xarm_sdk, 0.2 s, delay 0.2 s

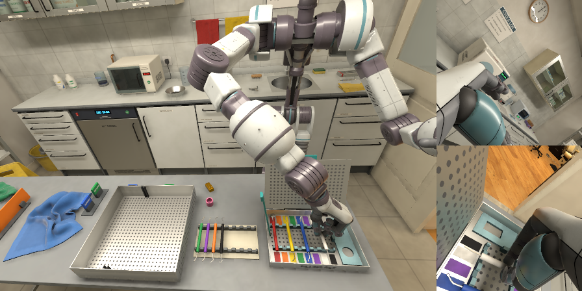R 715 69 51, 13 -12 -98, -3 99 -12, 0, tips 21 44 153, 25 68 155, 9 56 79. L 760 230 409, 23 -97 1, -97 -23 -12, 119, tips 21 14 152, 30 -130 154, 6 -130 154. Base. Camera 1140 -126 703, -77 -22 -60, -22 97 -8
right.set_servo_cartesian([715.1, 68.9, 50.5, -172.9, 7.1, -177.7])
right.set_gripper_position(0)
right.move_thumb(21.2, 44.4, 152.9)
right.move_index(24.6, 68.4, 154.6)
right.move_middle(9.0, 55.7, 78.8)
left.set_servo_cartesian([759.9, 230.1, 409.0, -84.8, -83.2, -171.9])
left.set_gripper_position(850)
left.move_thumb(21.4, 13.5, 151.9)
left.move_index(29.9, -129.6, 153.6)
left.move_middle(5.8, -130.1, 154.5)
base.move(0.0, 0.0, 0.0)

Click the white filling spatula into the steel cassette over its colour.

right.set_servo_cartesian([715.2, 68.2, 49.4, -173.1, 7.0, -177.7])
right.move_thumb(23.2, 50.3, 152.0)
right.move_index(25.6, 63.3, 153.6)
right.move_middle(8.9, 55.7, 78.6)
left.set_servo_cartesian([760.1, 229.2, 409.5, -85.1, -83.1, -171.6])
base.move(-0.1, -0.1, 0.0)
